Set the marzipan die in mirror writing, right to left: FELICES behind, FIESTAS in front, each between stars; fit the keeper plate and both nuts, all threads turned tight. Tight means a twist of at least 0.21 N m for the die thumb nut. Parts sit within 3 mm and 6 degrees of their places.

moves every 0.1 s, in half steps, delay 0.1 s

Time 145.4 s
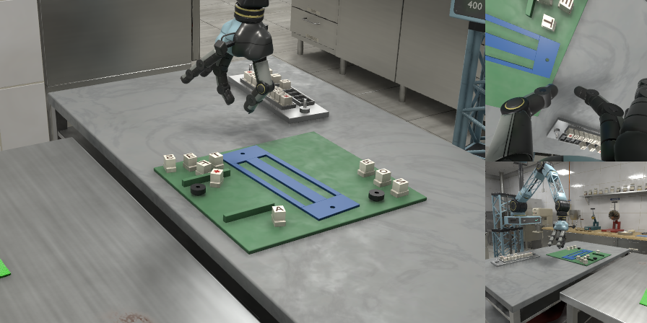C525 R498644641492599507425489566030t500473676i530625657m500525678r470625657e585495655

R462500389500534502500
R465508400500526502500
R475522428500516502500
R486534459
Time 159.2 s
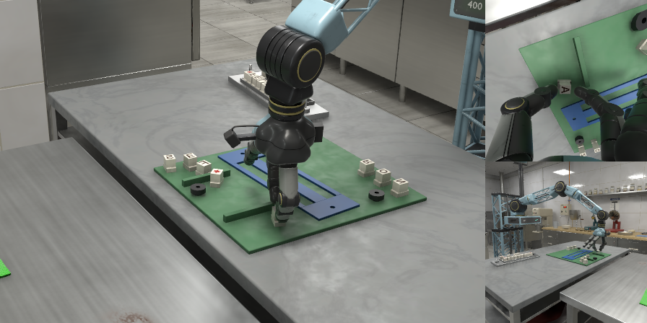C525 R519662561498599513481487597030t500473676i530624657m500525678r470624657e596534618

hold
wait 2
Rt500503500m500497500
Rt500504500m500496500
Rt500504500m500496500
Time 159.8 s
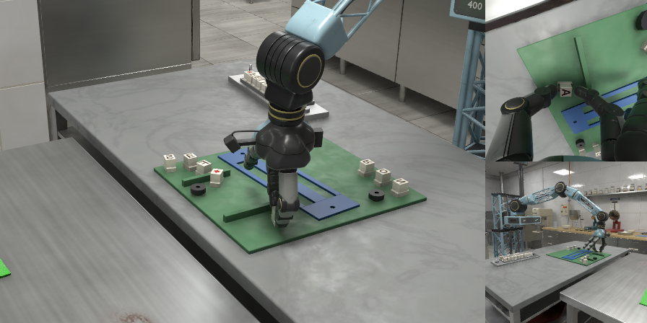C525 R519662561497599512481487597028t500473676i530624657m500524678r470624657e596535618

Rt500504500m500495500
Rt500504500m500496500
Rt500503499i500499501m500495498r500499501
Rt500511496i500497503m500482493r500495504
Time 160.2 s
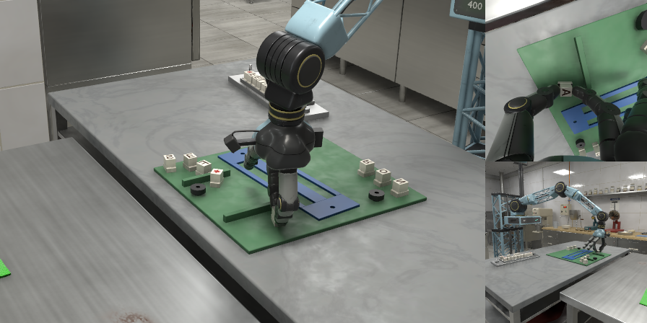C525 R519662561497599512481487597019t500477676i530624657m500520678r470624657e596535618

Rt500520491i500494505m500470485r500493506
Rt500522490i500492506m500468484r500493506
Rt500522491i500492506r500492506
Rt500522491i500492506m500468485r500492506
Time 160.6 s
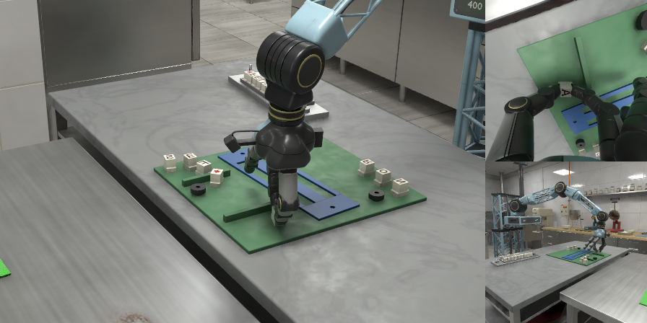C525 R519662561497599512481487597016t500479675i530617663m500518677r470617664e596535618

Ri500492505m500467484r500492506
R500490502i500492505r500492505
R500474502i500492505m500468484r500492505e497478512
R501444511498496500500t500521491i500493504m500469485r500494504e504450517
